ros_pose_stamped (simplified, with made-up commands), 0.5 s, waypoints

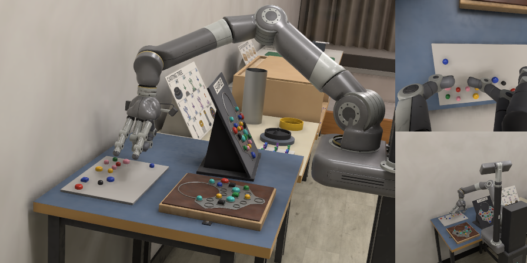R 691 107 910, -1 13 -99, 2 99 13, 25, tips 0 -25 158, 30 124 157, 0 23 160, -30 125 157. Camera 74 1777 1525, 24 -93 -29, -96 -28 8
pose: {position: {x: 0.6910, y: 0.1073, z: 0.9097}, orientation: {x: -0.012, y: -0.998, z: -0.065, w: 0.005}}
gripper: {position: 0.0251}
thumb: {thumb_x: 0.0000, thumb_y: -0.0253, thumb_z: 0.1579}
index: {index_x: 0.0303, index_y: 0.1243, index_z: 0.1571}
middle: {middle_x: 0.0000, middle_y: 0.0231, middle_z: 0.1600}
ring: {ring_x: -0.0303, ring_y: 0.1249, ring_z: 0.1568}

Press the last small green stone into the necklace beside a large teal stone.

pose: {position: {x: 0.7833, y: 0.0742, z: 0.8870}, orientation: {x: -0.004, y: -0.998, z: -0.067, w: 0.000}}
gripper: {position: 0.0244}
thumb: {thumb_x: 0.0000, thumb_y: -0.0256, thumb_z: 0.1574}
index: {index_x: 0.0303, index_y: 0.1238, index_z: 0.1577}
middle: {middle_x: 0.0000, middle_y: 0.0226, middle_z: 0.1596}
ring: {ring_x: -0.0303, ring_y: 0.1249, ring_z: 0.1566}
